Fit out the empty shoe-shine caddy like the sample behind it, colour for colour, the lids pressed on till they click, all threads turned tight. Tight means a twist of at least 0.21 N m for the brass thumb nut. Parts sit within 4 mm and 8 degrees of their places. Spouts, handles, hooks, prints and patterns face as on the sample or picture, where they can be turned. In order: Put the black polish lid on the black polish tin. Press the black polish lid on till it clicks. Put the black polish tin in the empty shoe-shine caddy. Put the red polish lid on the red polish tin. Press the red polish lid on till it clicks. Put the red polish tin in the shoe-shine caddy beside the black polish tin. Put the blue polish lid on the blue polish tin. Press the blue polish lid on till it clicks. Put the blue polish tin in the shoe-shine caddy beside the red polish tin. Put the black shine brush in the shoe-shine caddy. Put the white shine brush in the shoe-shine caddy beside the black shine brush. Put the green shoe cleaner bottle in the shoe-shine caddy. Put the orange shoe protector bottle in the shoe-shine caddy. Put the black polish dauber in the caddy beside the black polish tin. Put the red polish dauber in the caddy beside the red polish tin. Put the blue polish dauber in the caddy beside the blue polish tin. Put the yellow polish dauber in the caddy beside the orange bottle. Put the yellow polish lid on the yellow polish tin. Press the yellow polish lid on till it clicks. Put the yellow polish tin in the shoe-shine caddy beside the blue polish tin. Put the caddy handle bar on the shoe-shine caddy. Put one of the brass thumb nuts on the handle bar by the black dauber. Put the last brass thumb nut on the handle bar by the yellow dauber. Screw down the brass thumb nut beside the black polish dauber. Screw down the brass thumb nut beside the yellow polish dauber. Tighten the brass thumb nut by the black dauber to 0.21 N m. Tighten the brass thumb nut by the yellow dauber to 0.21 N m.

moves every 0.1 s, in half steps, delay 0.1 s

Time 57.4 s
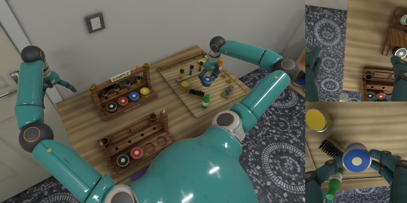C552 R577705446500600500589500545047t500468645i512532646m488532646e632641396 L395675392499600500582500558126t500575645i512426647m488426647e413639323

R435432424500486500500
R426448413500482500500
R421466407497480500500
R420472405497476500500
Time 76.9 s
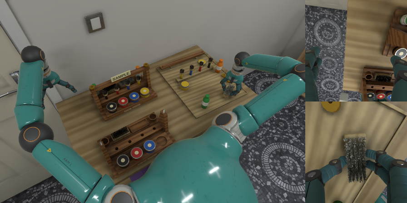C552 R610721441500600500580501440031t500476645i512524646m488524646e639632379 L395675392499600500582500558126t500575645i512426647m488426647e413639323

R445426494e502502499
R416434490500504500500e496506514
R393452485501508502500
R383470479498508501500
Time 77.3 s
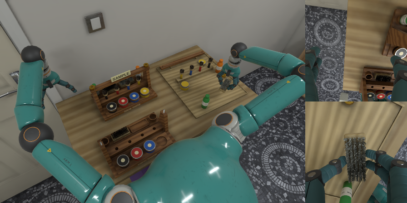C552 R599707440500600500579500439031t500476645i512524646m488524646e639632379 L395675392499600500582500558126t500575645i512426647m488426647e413639323

R380480476498508501500
R380484473500510500500
R381486467500512500500
R380486463500512503500
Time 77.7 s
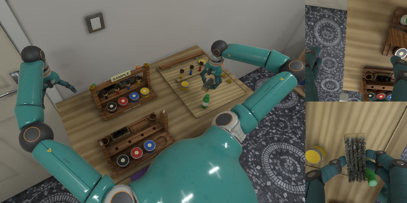C552 R573702435501600500575500434031t500476645i512524646m488524646e634637391 L395675392499600500582500558126t500575645i512426647m488426647e413639323

R383486460500512503500
R386484455498512501500e425548582
R385484451500512500500e405542580
R387484446500514500500
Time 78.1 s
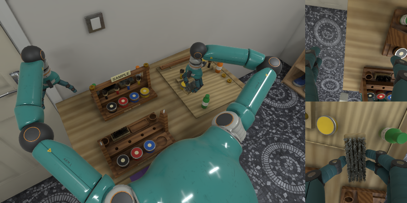C552 R548699426500600500569500428031t500476645i512524646m488524646e621647409 L395675392499600500582500558126t500575645i512426647m488426647e413639323

R390486444498514501500
R393486438498512501500
R395486434500512500500
R397486430500512500500e376494524
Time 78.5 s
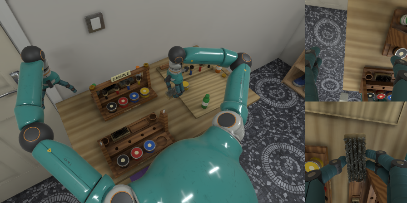C552 R525695415500600500563500422031t500476645i512524646m488524646e597654423 L395675392499600500582500558126t500575645i512426647m488426647e413639323

R397486427501510502500e381472508 Le500500500
R401490426501510502500e384474499
R406500423498508501500
R413526425498508501500
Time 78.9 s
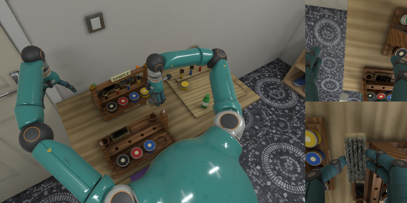C552 R505693402501600501557500418031t500476645i512524646m488524646e570651427 L395675392499600500582500558126t500575645i512426647m488426647e413639323

R425552433
R446574449500504503500
R467586467
R486574486
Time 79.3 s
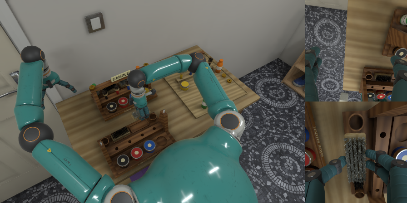C552 R486703386500600500552500415031t500476645i512524646m488524646e549655424 L395675392500600500582500558126t500575645i512426647m488426647e413639323

R496552495500500500500
R500526500
hold
R500500500
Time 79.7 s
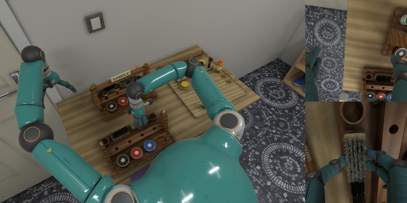C552 R484714384500600500552500415031t500476645i512524646m488524646e547662424 L395675392499600500582500558126t500575645i512426647m488426647e413639323

hold
R500502500
R499510498498498501500
R499520498
R499524498498498501500
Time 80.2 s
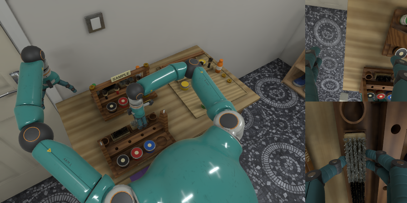C552 R484716383500600499553500415031t500476645i512524646m488524646e547663424 L395675392499600500582500558126t500575645i512426647m488426647e413639323

R500522500
R500514500
hold
hold
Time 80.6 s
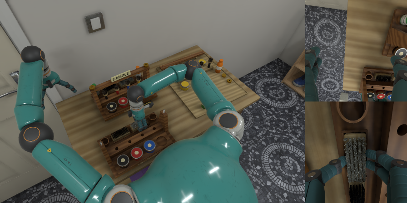C552 R484720383499600499553499415031t500476645i512524646m488524646e548666424 L395675392499600500582500558126t500575645i512426647m488426647e413639323

hold
Rt500506498i500495499m500495499
R500498503t500499500i500499500m500499500
Rt500499500i500502500m500502500
R498494501t500498500i500503500m500503500
R500478500
R503458503
